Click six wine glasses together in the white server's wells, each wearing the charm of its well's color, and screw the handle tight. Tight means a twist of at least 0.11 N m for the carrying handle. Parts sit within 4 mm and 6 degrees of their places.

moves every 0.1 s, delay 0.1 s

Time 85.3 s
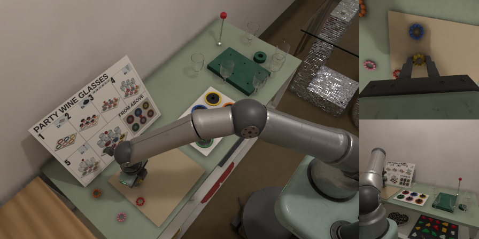C558 R456742332500600500544500590030e538645338

R528481535499504499500
R531487538500504500500
R532491539500504500500
R533493540500504499500
R533496540500505499500
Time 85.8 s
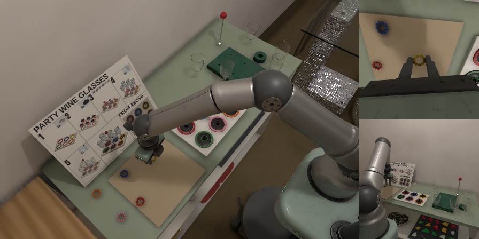C558 R471733350499600500550500586030e549628348

R533497540500505500500
R532498540500505500500
R532499540500505500500
R533500540500505499500e521490520
R533500540500505499500
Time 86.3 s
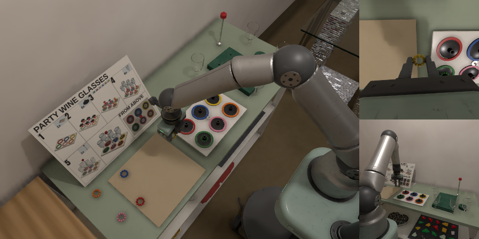C558 R489732373499600500558500581030e561619357

R532500540500504500500
R533501539500504500500
R533502540500505500500
R532502540500505500500
R533503540500504499500
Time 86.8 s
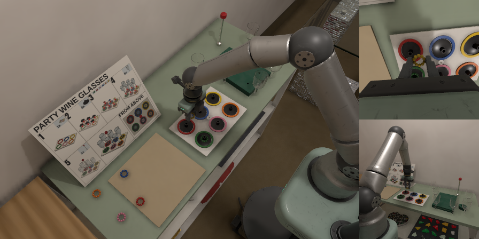C558 R507732396500600500566500575030e572616368

R533503540500504500500
R532504540500504500500
R532504539501504500500
R527504533500503500500
R521503525500502500500
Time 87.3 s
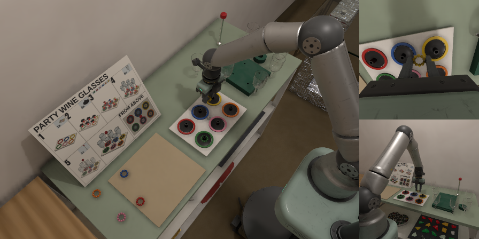C558 R525734418500600500571500570030e580616377

R511502514
hold
R500500500
hold
R500501500
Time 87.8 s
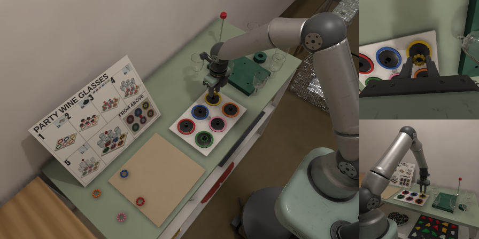C558 R531735425500600500573500569030e583617380

R499506500
R499512500
R500513500
R500512500
R500511500
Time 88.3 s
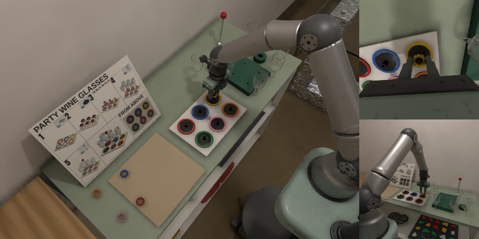C558 R531740425500600500573500569030e581619382

R500511500
R500509500
R500506500500500500511
hold
hold
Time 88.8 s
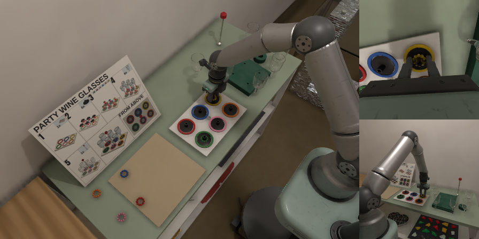C558 R531744425500600500573500569042e580621384

hold
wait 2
R499486499
R496473496500499500504
R484472484500497500500
R471480472500496500500
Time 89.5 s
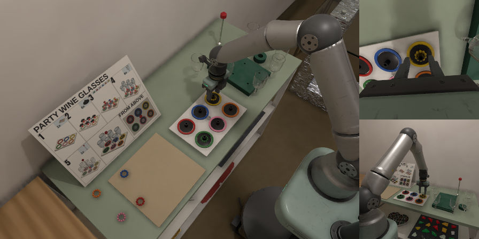C558 R530737424500600500572500570045e581618381

R464487465500495500500
R462493464500494500500
R462497464500494500500
R462499464500494500500e482506489
R462500464500493500500
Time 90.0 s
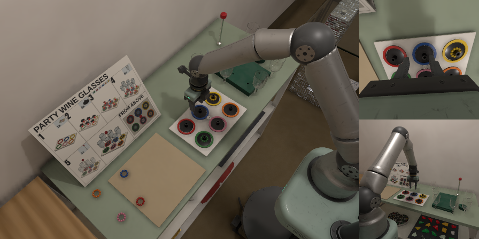C558 R509731404500600500564500577045e574616371

R462501464500493500500
R462502463500493500500
R462503463500493500500
R462504463500493500500
R462503464500492500500
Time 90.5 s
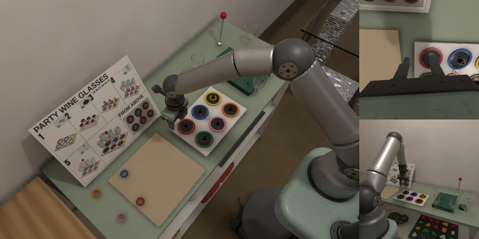C558 R488732383500600500553500585045e562622364

R462503464500492500500
R463504464500493500500
R462505464500493501500
R462505464500493501500
R462506463500494500500
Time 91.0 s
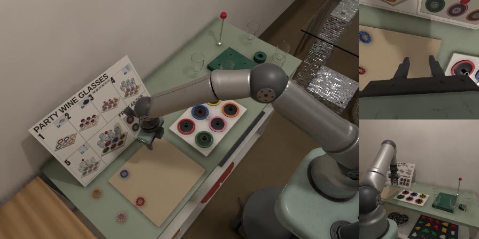C558 R467735363500600500540500592045e548633355

R462506463500494500500
R462506464500494501500
R463506465500494501500
R469506470500495500500
R476505477500497500500
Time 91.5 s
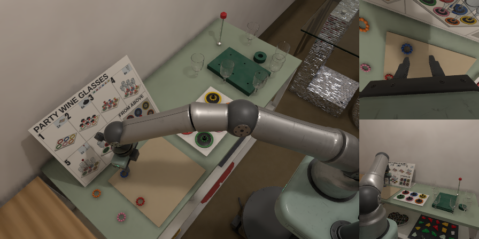C558 R447738342500600500529500596045e535654342

R486502488
hold
hold
hold
hold
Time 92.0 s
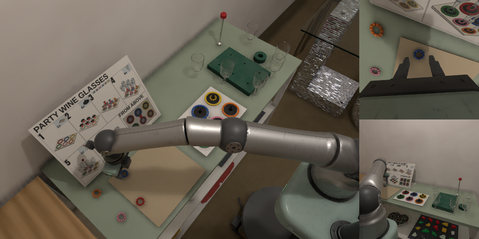C558 R442739338500600500528500596045e531666336

R500508500
R500516500
R499517500
R499514500
R500510500
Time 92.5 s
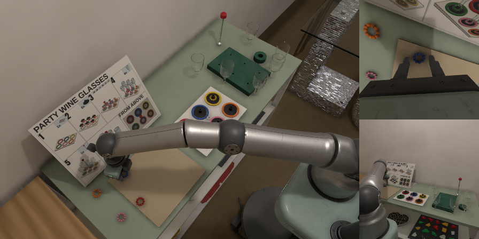C558 R441745338500600500528500596045e530669336

R500506500
hold
R500501500
R501500500500500500475
hold
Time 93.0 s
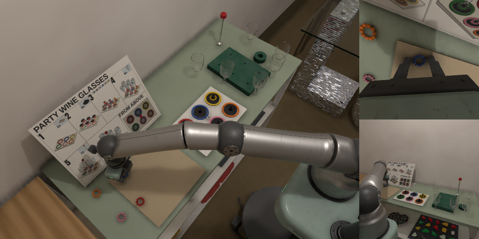C558 R442747338500600500528500596043e530671336

hold
hold
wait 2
R501489501
R504479505500501500500
R516474515500503500500
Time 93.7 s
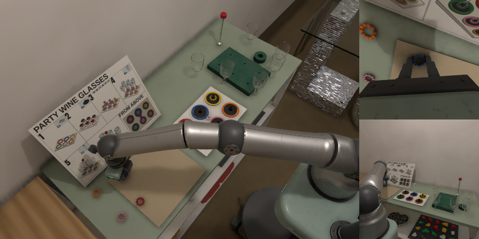C558 R442745338500600500528500596030e530669337

R528477525500504500500
R535480532499504500500e525446529
R538487534499505500500
R539492536500506499500
R540494535500505499500
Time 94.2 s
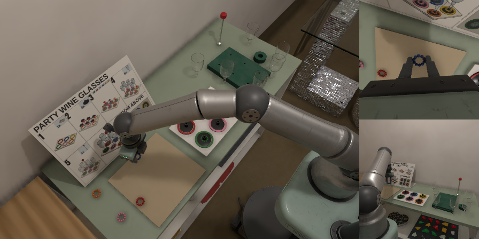C558 R457734352499600500535500594030e541642349

R540497536500505499500
R540498537500506500500
R539499536500506500500
R539499535500506499500
R538500536500506499500
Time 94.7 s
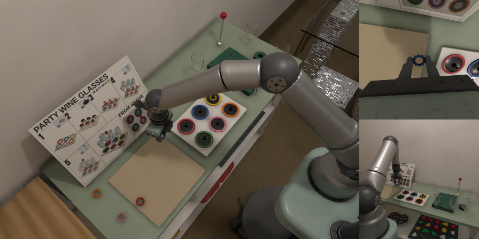C558 R479732373499600500545500589030e555626359

R539501536500506500500
R540502536500506500500
R539502536500505500500
R538503536500505500500
R538504535500505499500
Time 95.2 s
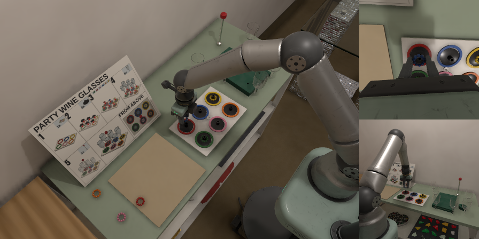C558 R501733393499600500554500584030e568619367

R533504530500504499500
R525504523500503500500
R514502512e510499508
hold
hold
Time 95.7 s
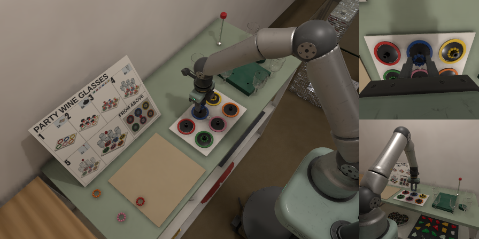C558 R516735407500600500560500580030e576617374

hold
R500506500
R499512500
R499514500
R500512500
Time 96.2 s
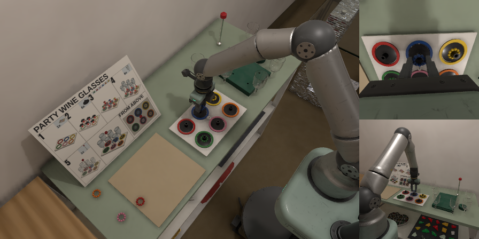C558 R516737407500600500560500580030e575618375

R500511500
R500511500
R500509500
R500506500500500500512
hold
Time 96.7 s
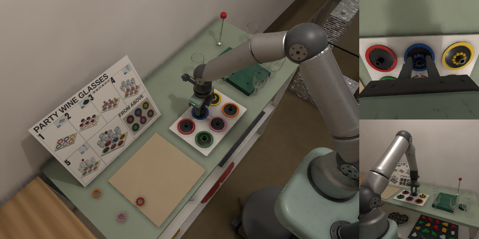C558 R516744407500600500560500580030e572621377

hold
hold
hold
hold
R500486499
R497473495500500500504
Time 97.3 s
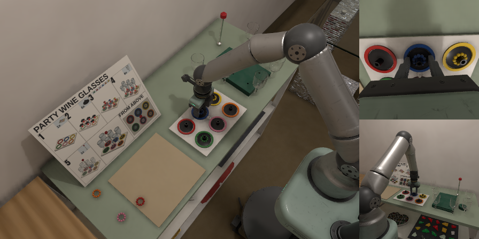C558 R516744407500600500560500580042e572621377

R489473481
R479481466500499500500
R475488459
R474494457500499500500
R473498456500498500500
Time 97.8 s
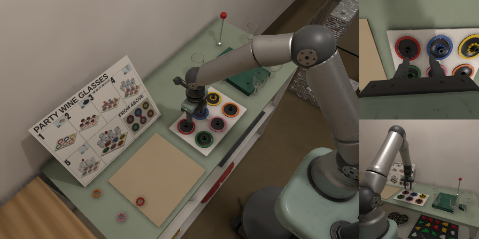C558 R507732392500600500559500581046e572615367

R473500455
R473501456500499500500
R473502456
R473502456500499500500
R473502456500498500500
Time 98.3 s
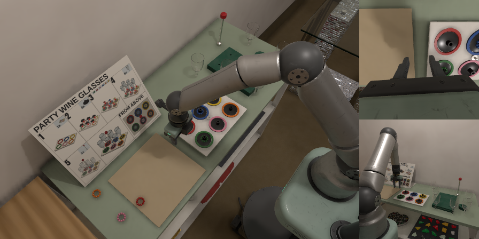C558 R492733367500600500557500582046e563617356

R473504456
R473504456500499500500
R473505456500498500500
R473505456
R473505456499499501500
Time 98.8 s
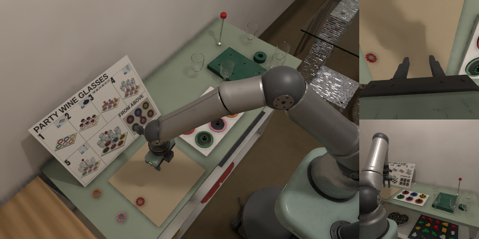C558 R477735342500600501555499584046e552624344

R474505456e483519482
R474506457500499500500e482522481
R474506457500498500500
R478506464
R483505473
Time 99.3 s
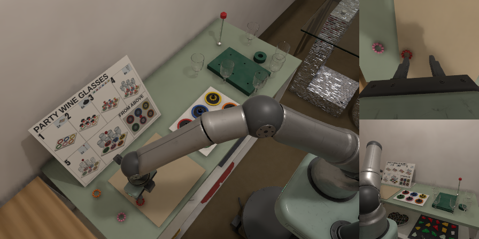C558 R462738317500600500553500585046e542635332

R491502485
hold
hold
R499500500
hold
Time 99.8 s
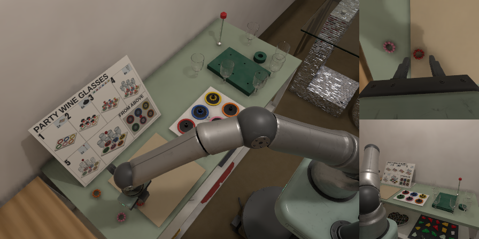C558 R459739312500600500553500585046e539640328

R500501500
R500508501
R499515501
R499517500
R500514499
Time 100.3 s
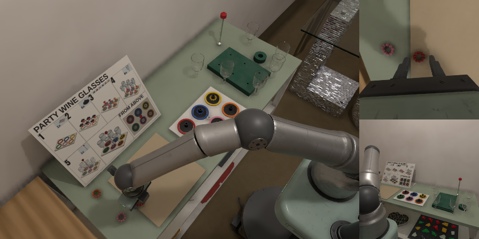C558 R459743312500600500553500585046e538642328

R500510500
R500506500
R500503500
hold
R500500500500500500475
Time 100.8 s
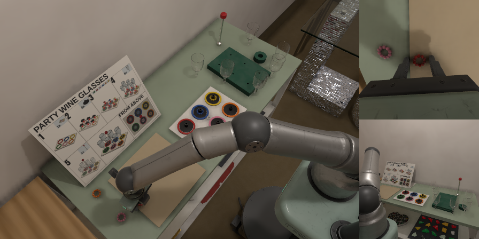C558 R459747312500600500553500585046e537645327

hold
hold
hold
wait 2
R501490501
R503479505
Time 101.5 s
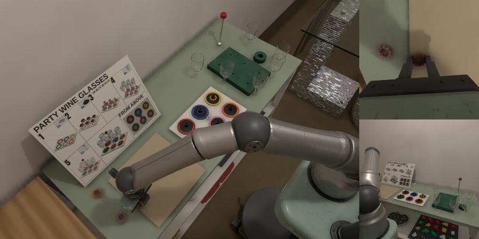C558 R459747312500600500553500585030e537645327

R510475519
R517477532500499500500
R522481540
R525487544500499499500
R525493546500498499500
